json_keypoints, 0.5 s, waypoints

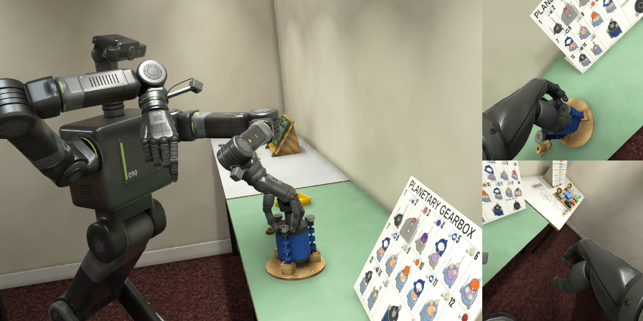R 416 -242 352, 0 0 -100, 70 -71 0, 21, tips 15 22 124, 15 72 126, 6 44 74, -10 40 66, -22 39 59. L 532 6 140, 0 0 -100, -92 -39 0, 27, tips 15 -26 124, 24 -68 126, 6 -68 125, -10 -41 65, -21 -39 59. Base. Camera 1139 -1040 628, -55 80 -24, 84 53 -12
{"right": {"points": [415.5, -242.4, 471.9, 401.1, -227.5, 351.9, 430.1, -257.0, 351.9], "thumb": [14.9, 21.6, 124.5], "index": [15.3, 72.4, 125.6], "middle": [5.9, 43.7, 73.7], "ring": [-9.8, 40.1, 65.7], "little": [-21.7, 39.4, 59.3]}, "left": {"points": [531.1, 6.7, 259.7, 509.9, -3.2, 139.7, 553.5, 15.4, 139.8], "thumb": [15.0, -25.7, 124.2], "index": [24.2, -68.2, 125.7], "middle": [6.5, -68.0, 125.3], "ring": [-9.6, -41.4, 64.9], "little": [-21.3, -39.1, 59.3]}, "base": [0.0, 0.0, 0.000]}

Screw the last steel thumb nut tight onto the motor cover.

{"right": {"points": [415.1, -241.0, 472.3, 400.7, -226.3, 352.3, 429.8, -255.8, 352.3], "thumb": [15.0, 21.4, 124.5], "index": [15.1, 71.4, 125.6], "middle": [5.8, 43.9, 74.0], "ring": [-9.9, 40.1, 65.7], "little": [-21.4, 38.7, 58.6]}, "left": {"points": [531.5, 7.3, 259.0, 513.3, 0.2, 139.1, 548.3, 15.0, 138.9], "thumb": [15.0, -30.7, 124.2], "index": [23.2, -62.2, 125.7], "middle": [6.5, -63.0, 125.3], "ring": [-9.7, -41.3, 65.5], "little": [-21.4, -38.8, 58.9]}}
